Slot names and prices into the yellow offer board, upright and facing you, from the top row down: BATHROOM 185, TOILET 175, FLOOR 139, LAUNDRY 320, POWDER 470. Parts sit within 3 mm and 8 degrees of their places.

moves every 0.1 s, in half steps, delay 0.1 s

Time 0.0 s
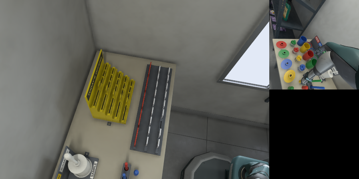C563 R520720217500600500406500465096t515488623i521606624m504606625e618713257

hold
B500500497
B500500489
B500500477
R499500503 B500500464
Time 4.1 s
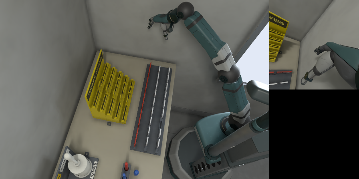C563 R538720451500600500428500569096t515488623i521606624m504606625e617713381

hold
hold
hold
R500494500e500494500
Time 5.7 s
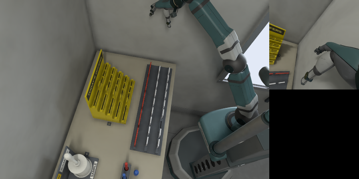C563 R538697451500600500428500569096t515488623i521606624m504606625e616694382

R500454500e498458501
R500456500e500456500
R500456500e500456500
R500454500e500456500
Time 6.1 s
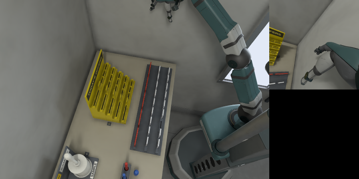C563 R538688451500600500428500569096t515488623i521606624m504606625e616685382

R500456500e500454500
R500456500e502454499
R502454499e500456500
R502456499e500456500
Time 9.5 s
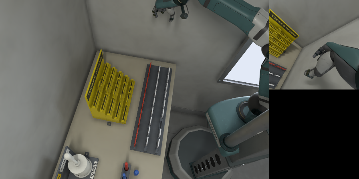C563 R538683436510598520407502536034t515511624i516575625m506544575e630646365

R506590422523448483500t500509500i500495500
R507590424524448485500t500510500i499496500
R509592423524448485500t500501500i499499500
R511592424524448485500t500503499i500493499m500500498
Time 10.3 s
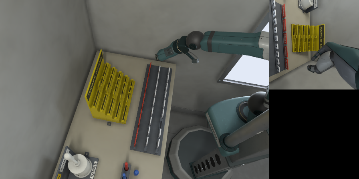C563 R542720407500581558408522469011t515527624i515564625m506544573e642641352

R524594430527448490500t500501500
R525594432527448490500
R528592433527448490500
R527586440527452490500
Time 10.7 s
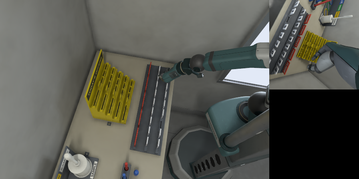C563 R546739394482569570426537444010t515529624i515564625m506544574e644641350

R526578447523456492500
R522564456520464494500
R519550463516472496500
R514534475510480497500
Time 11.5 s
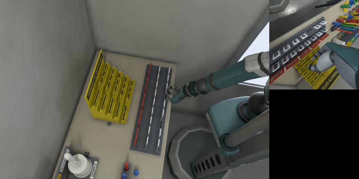C563 R553760381456554571456557430010t515529624i515564625m506544574e637642351

hold
hold
R495504496494506501500
R487510493488514504500
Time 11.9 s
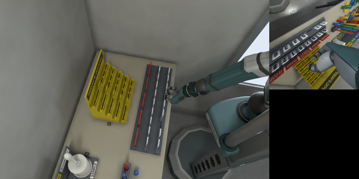C563 R552761380456554571457557430010t515529624i515564625m506544574e636642351

R475516486477526508500
R466522482468536508500
R458528477460544510500
R456530476458548511500
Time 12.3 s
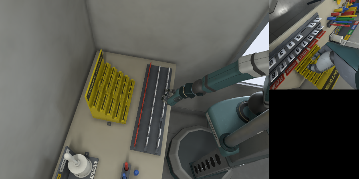C563 R548764378465563569443545431010t515529624i515564625m506544574e630644352

R455530474456548512500
R455530474456550510500
R456528476456550510500
R456530478456550510500
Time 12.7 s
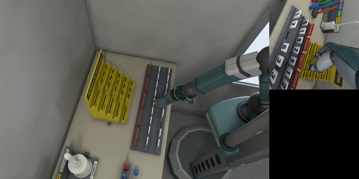C563 R540771373482581556419520445010t515529624i515564625m506544574e619648353

R458530477456550512500
R459532479456548510500
R460532480456548510500
R460532480456550510500
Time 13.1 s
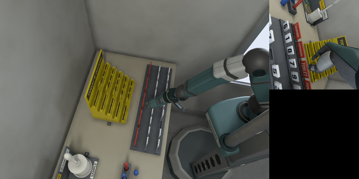C563 R532778368492594533403501474010t515529624i515564625m506544574e610653354

R462532480456550510500
R463534481456548510500
R466536482459544508500
R468538483464540508500
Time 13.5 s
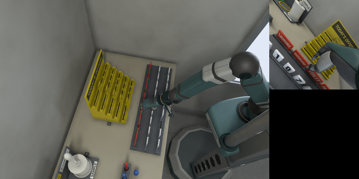C563 R523785363492600505401492510010t515529624i515564625m506544574e601659355

R472536486470532507500
R478532489476526506500
R485522492484518504500
R493516495489510501500
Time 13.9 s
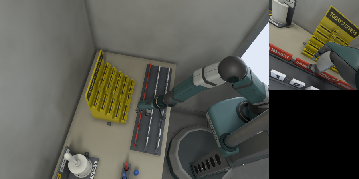C563 R517792360487598485407492535010t515529624i515564625m506544574e594665355

R496508497
R499506498498502501500
hold
R501502502
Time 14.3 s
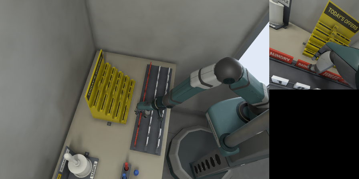C563 R516794359485597481409494540010t515529624i515564625m506544574e591668355

hold
hold
hold
R502508499
R502518499t500505500i501495500
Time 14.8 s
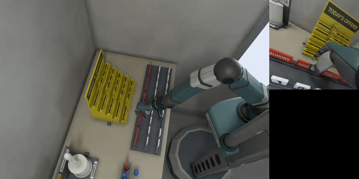C563 R516795359485597481409494540010t515529624i515564625m506544574e591668355

R500530500
R501534502i500495500
R503528501t500504500i500495500
R503518501t499504500i500495500
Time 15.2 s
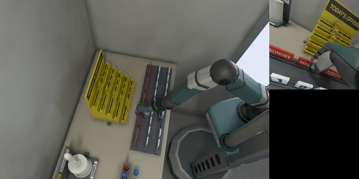C563 R516800359485597481409494540003t516534624i516560626m506544574e588671355

R500508500t500504500i501494500
Rt500505500i501494500
Rt500502499i500497499
Rt501505498i501494497m500500499
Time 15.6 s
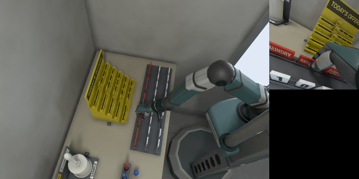C563 R516802359485597481409493540000t515537625i516555626m506544574e587673356

Rt501509497i502490496m500500497
R501498502t501511496i502490496
R501486502m500500497
R500472500i501490496m500500497
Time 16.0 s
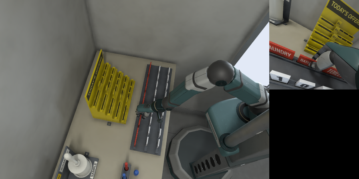C563 R516802359485597481409494540000t515538624i517554625m506544572e587673356

R500454500m500500497
R498436501m500500497
R487416505502500504500
R471406509502500508500m500500497
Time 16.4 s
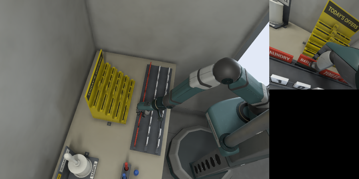C563 R516794359485597481409493540000t515538624i516554625m506544568e592667355

R445416516505498513500
R422432524508498519500m500500497
R410444527509498520500
R409446528510498522500m500501498
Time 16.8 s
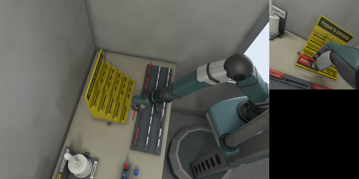C563 R506777362477596484409484539000t515538624i516554625m506544565e598662355

R409444528510498524500
R410444530510498524500
R410446530510498524500
R409448528510498524500
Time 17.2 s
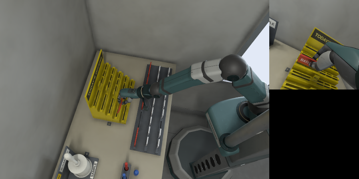C563 R486766368462592490412468536000t515538624i516554625m506545564e594665356

R414456526510498522500
R424470523508500519500
R437486518506500515500
R448498514504500512500
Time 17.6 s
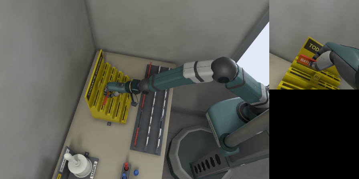C563 R468756374450586496417454532000t515538624i516554625m506545564e588672358

R466504509
R480504504502500504500
R490504503
R498506501
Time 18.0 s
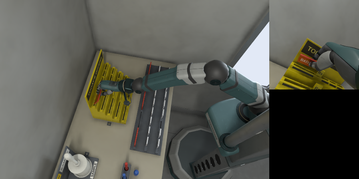C563 R460756376446584497420449531000t515538624i516554625m506545564e584678359

hold
hold
R500500500
hold
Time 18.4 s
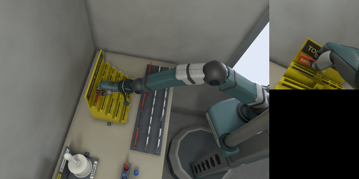C563 R459757376445584498420448531000t515538624i516554625m506545564e583679359

hold
hold
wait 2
R502506499498500501500
R502512499496502502500
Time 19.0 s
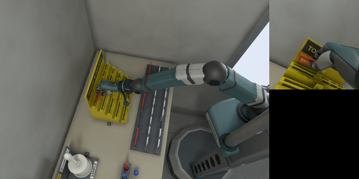C563 R459757376445584498420448531000t515538624i516554625m506545564e583679359

R504514500
R504512498
R502508495
R499504489501498497500
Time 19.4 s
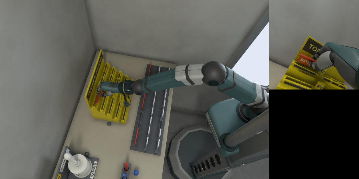C563 R460760376444583497421448532000t515538624i516554625m506545564e583680359

R494500492500498487500
R487498498496500475500
R485498501494500467500
R486498503495500469500
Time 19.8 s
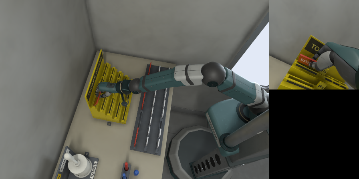C563 R458761375454589495415458532000t515538624i516554625m506545564e582681359

R490500503499500494500t503510497m500500499
R493504504503500519500
R497506506504500529500
R498506508504502525500
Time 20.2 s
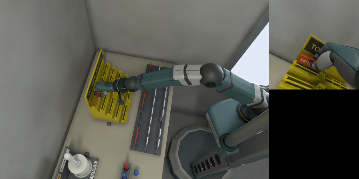C563 R456761375455589495415459532000t515538624i516554625m506545563e581683359

hold
R499502503
R498500501501500502500
hold
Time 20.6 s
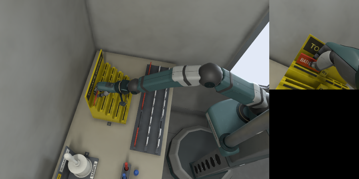C563 R456762376448585496418452532000t516538624i516554625m506545563e580683360

hold
R499504503500500504500
R499510503502500508500
R499512503501500506500
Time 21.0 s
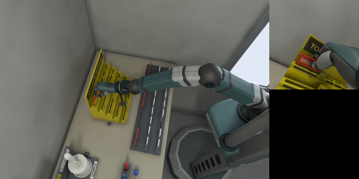C563 R456762376446584496419450532000t516538624i516554625m506545563e580684360

R496510502t501507498i502492497
Rt500502499i500497499
R498502501t500499500i500501500
Rt500496500i499502499
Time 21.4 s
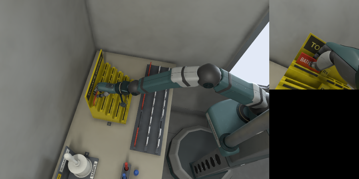C563 R455763377445583497420449532000t516538624i516556626m506545563e580685360

R500496500t500495500i499504499
Rt500491500i499509499m500498504
R501492502t499494500i499508500m500499503
R501484502i499504501m500499507
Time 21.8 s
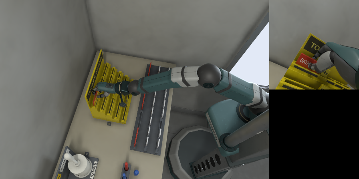C563 R455763377445583497420449532008t516531624i515562625m506544565e580685360

R505472497t500500501m500500504
R524468485501498497500i500499500m500500503
R546472471501496493500m500500502
R571496455501494488500m500500502
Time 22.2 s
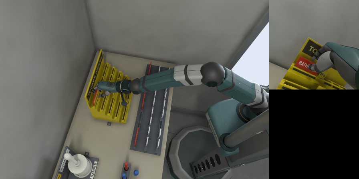C563 R458758375446584497420449531010t515529625i515565625m506544569e582681359

R585524443500492487500m500500502
R592540439500492484500m500500502
R593542437500490484500m500500502
R593540437500490484500m500500502
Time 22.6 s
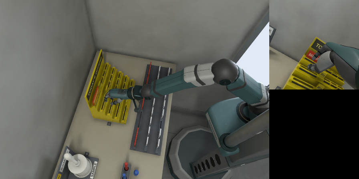C563 R475762364454589494414457527010t515529625i515565625m506543572e589670355

R593540437500490484500m500500502
R593542437500488484500
R595542436502488483500
R594540434503486485500
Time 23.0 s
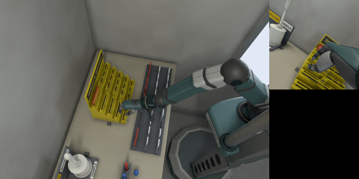C563 R495770351464593492408466520010t515529625i515565625m507543574e595664351

R592540435503486485500
R592542435503486485500
R592542435500486484500
R593542437502484483500
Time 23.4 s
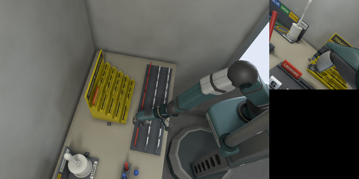C563 R514779339474596491404475509010t515529625i515565625m507543574e599660346

R590540436503482485500
R583538440504482486500
R574538447502484487500
R559534457502488487500
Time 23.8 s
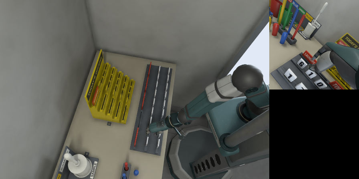C563 R532787327485598491401484497010t515529625i515565625m507543574e601658341

R546532467502490490500
R531524477502492492500
R517516484
R507508492501498497500
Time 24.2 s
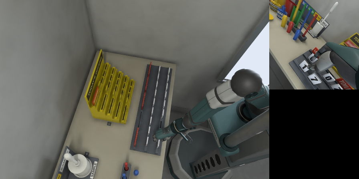C563 R541793321492599492401491491010t515529625i515565625m507543574e600660337

R503506496
R500504500
R500502500
hold
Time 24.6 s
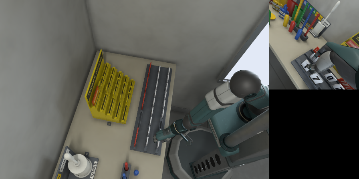C563 R541794320492599492401492490010t515529625i515565625m507543574e599661336

hold
R500510500
R500520500t500506499i501496500
R500530500
R500534500t500506500i500496500
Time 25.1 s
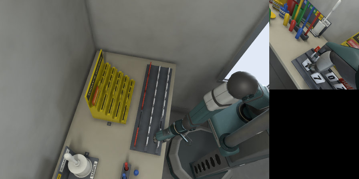C563 R541797320492599492401492490006t515532624i516563625m507543574e598662336

R500528500i500496500
R500518500t500503500i500496500
R500508500t500505500i501495500
Ri501495500
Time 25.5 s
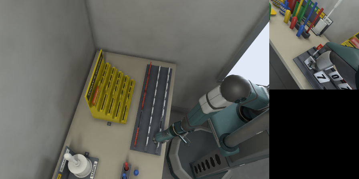C563 R541802320492599492401492490000t516537625i516558625m507543574e593666335

Rt500501500i500499500
Rt500504498i500495498m500500499
Rt500508496i501492496m500500497
Rt501510496i502490496
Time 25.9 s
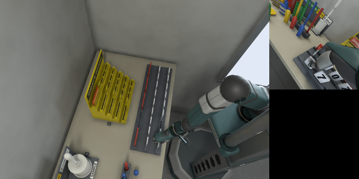C563 R541802320492599492401492490000t516538624i516556625m507543573e593667335

R502488499m500500497
R502472499m500500497
R502450499m500500497
R499434503500502500500m500500497
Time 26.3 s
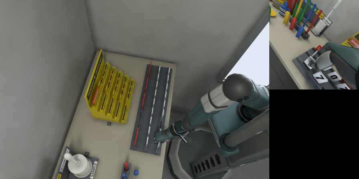C563 R541799320492599492401492490000t516539624i517555625m507543569e595665335

R488420516499504503500
R474414532500508504500m500500497
R455432556502512508500
R438454576501516511500m500500497
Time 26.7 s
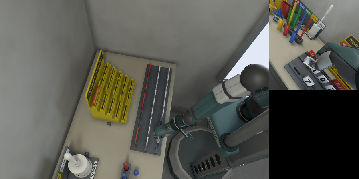C563 R538782325490599492401489494000t515539624i517555625m507544566e607655339

R430468585502516512500
R427470589505516513500
R430470590505516513500t502509497m500501499
R430470590505516513500
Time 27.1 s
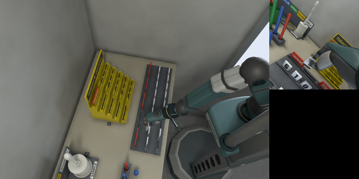C563 R523775341481598496402481505000t515539624i517555625m507544564e607654345

R430470590506514515500
R430470590506512515500
R432470589508512514500
R430470590508512514500
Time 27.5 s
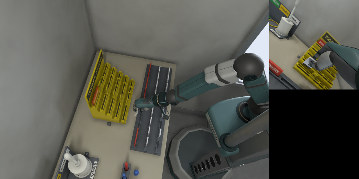C563 R508769359471596501405471514000t515539624i517555625m507545563e604656351

R432470589508510514500
R431470587508510514500
R431470587507510512500
R431470587508510511500t503509497i501492497m500501499
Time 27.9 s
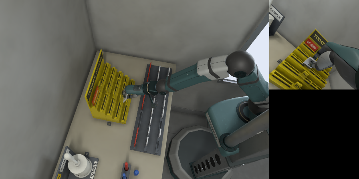C563 R494763377463593508409462519000t515539624i517555625m507545563e600660357

R431470587509508513500
R432472584509508513500
R433478574508506511500
R435484562508504511500
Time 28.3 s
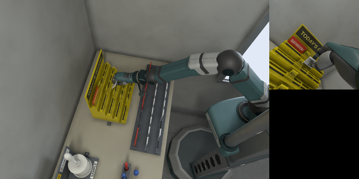C563 R479757394457589516414454521000t515539624i516555625m507546562e594667363

R442494544507502510500
R452504528506500508500
R466506513
R479506507502500504500
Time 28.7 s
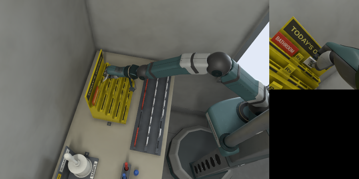C563 R468756402452585520417449520000t515539624i516555625m507546562e588675367

R491504500
R497504499501500502500
R500502500
R500502500
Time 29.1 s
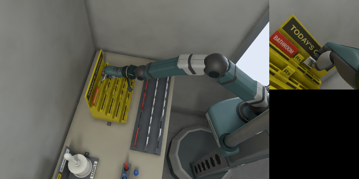C563 R466757403451585520417448520000t515539624i516555625m507546562e586678368

hold
hold
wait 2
R502506499504498498500
R501512497505498497500
